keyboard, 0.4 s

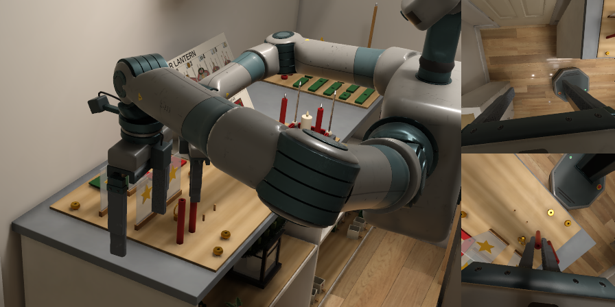R -15 950 1574, 1 100 0, 15 0 -99, 17. L -96 677 1011, 0 100 0, 38 0 93, 128. Base. Camera 1068, 4 47 88, 100 -8 0

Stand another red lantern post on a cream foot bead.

R> d3 r30 w3 x4
